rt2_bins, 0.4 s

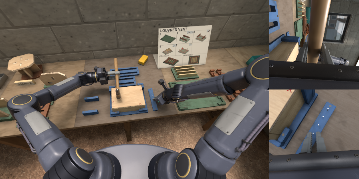R 461 -136 41, 39 36 -85, 68 -73 0, 9. L 576 105 145, 14 -99 0, -1 0 100, 28. Base. Head 0 53. Camera 48 0 700, 60 0 -80, 0 -100 0

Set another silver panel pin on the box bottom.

0 127 128 123 128 128 128 232 128 128 128 128 128 128 255 128 128 128 128 128
